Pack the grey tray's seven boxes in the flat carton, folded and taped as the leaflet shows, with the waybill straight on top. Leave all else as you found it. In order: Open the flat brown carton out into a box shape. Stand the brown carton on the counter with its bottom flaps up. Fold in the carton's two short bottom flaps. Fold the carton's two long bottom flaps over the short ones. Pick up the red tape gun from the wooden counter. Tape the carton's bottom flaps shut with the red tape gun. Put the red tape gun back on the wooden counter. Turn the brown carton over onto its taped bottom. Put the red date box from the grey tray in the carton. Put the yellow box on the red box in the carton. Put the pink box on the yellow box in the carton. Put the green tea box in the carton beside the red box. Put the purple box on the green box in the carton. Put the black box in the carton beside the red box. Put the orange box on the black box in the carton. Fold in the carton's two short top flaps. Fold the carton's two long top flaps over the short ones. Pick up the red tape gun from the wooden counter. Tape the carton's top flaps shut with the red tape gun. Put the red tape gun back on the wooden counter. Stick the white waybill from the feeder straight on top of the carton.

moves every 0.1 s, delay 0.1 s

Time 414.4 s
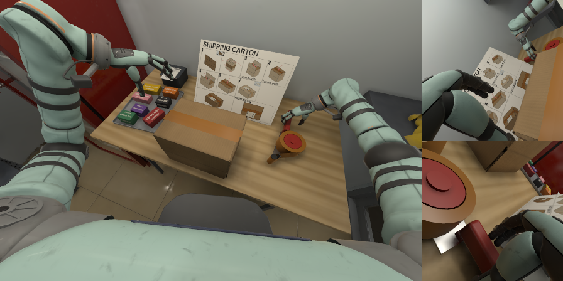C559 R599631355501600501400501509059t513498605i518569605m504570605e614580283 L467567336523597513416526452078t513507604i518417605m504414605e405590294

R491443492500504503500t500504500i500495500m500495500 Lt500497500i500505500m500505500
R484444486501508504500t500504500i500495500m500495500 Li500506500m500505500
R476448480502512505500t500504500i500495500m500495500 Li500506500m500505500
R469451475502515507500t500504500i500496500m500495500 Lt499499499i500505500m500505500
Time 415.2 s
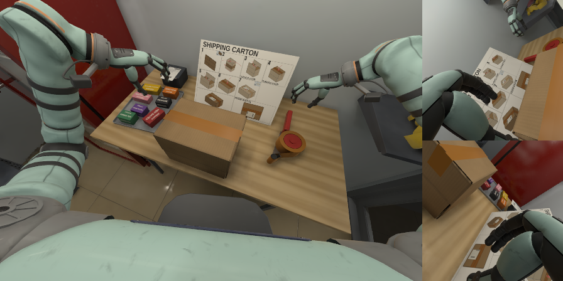C559 R582589342491599507407489536040t513507605i518559605m504559605e633565266 L467566336523597513416526452060t513500605i518429605m504425605e405590294

R462455471502518509500t500506500i500496500m500495500 Li500505500m500505500
R465459472502516508500t500506500i500496500m500495500 Lt500496500i500505500m500505500
R478474482502509505500t500506500i500496500m500495500 Lt500495500i500505500m500505500
R492490493501503503500t500506500i500496500m500495500 Lt500495500i500505500m500505500
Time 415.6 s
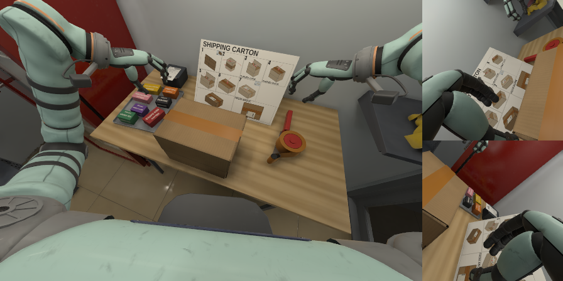C559 R566570330483597515422477559029t513513605i517555605m504553605e637553258 L467566336523597513416526452049t513495604i518435605m504431605e405589294

Rt500506500i500496500m500495500 Lt500495500i500505500m500505500
Rt500506500i500495500m500495500 Lt500495500i500505500m500505500
Rt500506500i500495500m500495500 Lt500495500i500505500m500505500
Rt499506500i500495500m500495500 Lt500495500i500505500m500505500
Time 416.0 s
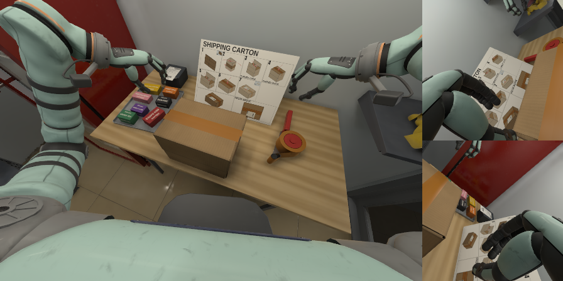C559 R562566327480597517426474562015t513520605i517549605m504547606e638552257 L467566336523597513416526452037t513489605i517442605m504437605e405590294

Rt499506500i500495500 Lt500495500i500505500m500505500
Rt500506500i500495500 Lt500495500i500505500m500505500
Rt500506500 Lt500495500i500505500m500505500
Rt500506500 Lt500495500i500505500m499505500
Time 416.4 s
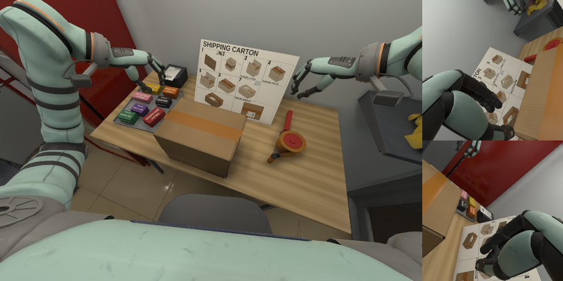C559 R562566327480596517426474562005t512526605i518545606m504542606e638552257 L467566336523597513416526452027t513484605i517447605m504442605e405589294

Rt500506500 Lt500495500i500505500m499505500
Rt500506500 Lt500495500i500505500m500505500
Rt500506498i500496499m500498499 Lt500495500i500505500m500505500
Rt502516493i499490495m500495497 Lt499495500i500505500m500505500
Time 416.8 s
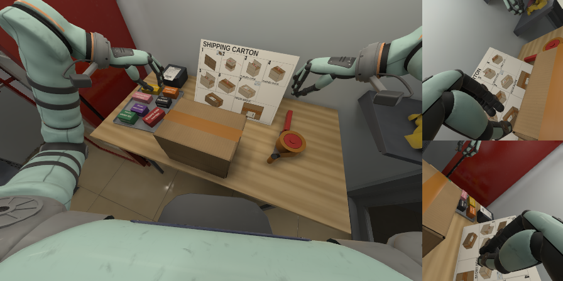C559 R562566327480596517426474562000t513532605i518542605m504542606e638552257 L467566336523597513416526452016t513479605i517452605m503448605e405589294

Rt501513495i499491497m500496498 Lt499494500m500505500
Rt502511496i499493497 Lt500494500m500505500
Rt501503499i500498499m500499500 Lt500494500m500505500
R499496499t501502499i500498499m500499500e499497501 L500496498t500494500e487488495
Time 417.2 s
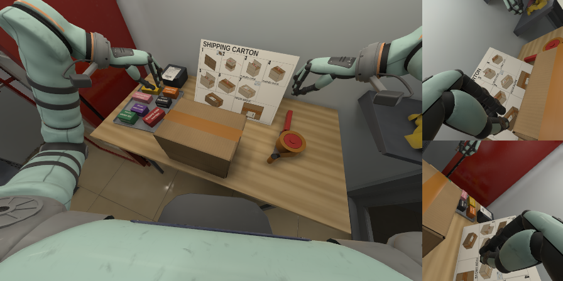C559 R562566327480596517426474562000t512536604i518542605m504541605e638552257 L467566336523597513416526452003t513472605i518457606m503455605e405589294

R499489498e500486499 L500489498t500494500e466462486
R499480497e500475497 L499480498i500501500e458442481
R499475497m500500499e499471498 L498475497t501490496i499507497m500504498e464434481
R500474498e499473499 L499474498t502483493i499512495m501505497e474438484
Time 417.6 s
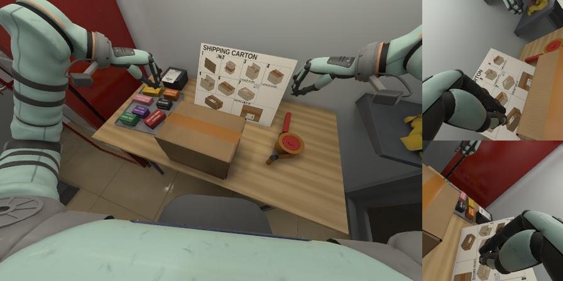C559 R562565328480596517426474562000t512535604i518542605m503541605e638549257 L467566336522597513416525452000t513467605i518457606m503458605e393577290

R501478499e499477500 L500478499t502486494i499510496e484450487
R501481501e499479500 L500480500t501491497i500507498m500502499e488456488
R500483501m500499500e499479500 L500482501t501498499i499502499m499500500e490458489
R500488500e499482499 L500488500t500499499i500502499e492463490
